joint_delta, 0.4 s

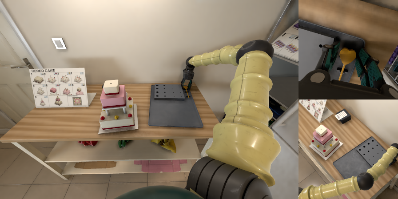R joints 142 63 0 68 -52 -64 -161, 643 -900 31, 1 1 -100, -65 -76 -1, 53. Torso joints 555. Base. Head -37 38. Camera 119 -82 616, 62 -46 -63, -61 -80 -2

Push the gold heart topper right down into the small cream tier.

R500497498501499499503447 B500500500 E501500
